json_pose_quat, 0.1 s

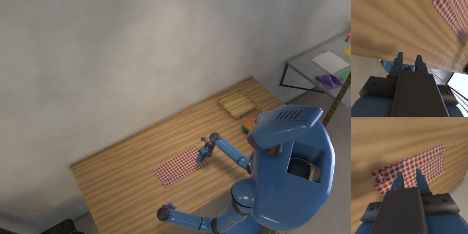R 450 -208 901, 31 45 -84, 47 69 55, 33. L 484 201 901, 4 -50 -86, -30 -83 47, 33. Base. Camera 94 866 2741, 28 -58 -77, -91 -41 -3
{"right": {"position": [0.450, -0.208, 0.901], "rotation": [0.086, 0.284, 0.915, 0.272], "gripper": 0.033}, "left": {"position": [0.484, 0.201, 0.901], "rotation": [0.255, 0.954, -0.143, 0.060], "gripper": 0.033}, "base": [0.000, 0.000, 0.000]}

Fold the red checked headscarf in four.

{"right": {"position": [0.463, -0.209, 0.900], "rotation": [0.080, 0.286, 0.919, 0.258]}, "left": {"position": [0.486, 0.178, 0.901], "rotation": [0.236, 0.954, -0.173, 0.066]}, "base": [0.000, 0.000, 0.001]}
